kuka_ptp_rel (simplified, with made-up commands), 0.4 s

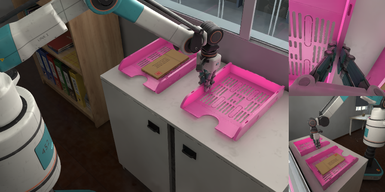R joints -25 72 131 0 90 -20, 744 335 38, -1 0 -100, -71 71 0, 10. Torso joints 189. Camera 565 -680 894, -7 74 -66, 100 2 -8

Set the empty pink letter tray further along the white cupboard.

PTP_REL {A1 0.00, A2 -2.31, A3 -1.37, A4 0.00, A5 -0.01, A6 0.00}
GRIP(0.0)
